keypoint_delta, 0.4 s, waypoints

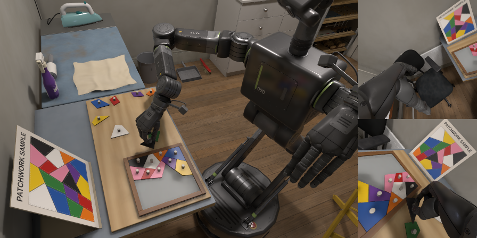R -78 746 631, 1 100 0, -75 1 -67, 0, tips 15 37 124, 16 59 125, 7 44 67, -10 41 60, -21 40 54. L 292 423 312, 0 100 0, 80 0 60, 96, tips 15 12 123, 21 -106 124, 4 -106 125, -13 -107 122, -28 -104 102. Camera 819, 3 71 71, 100 -5 0

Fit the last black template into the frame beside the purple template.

R539499442504500487494500510t500505498i500494498m500500500r500500500l500500501 L500500499500501500500501500
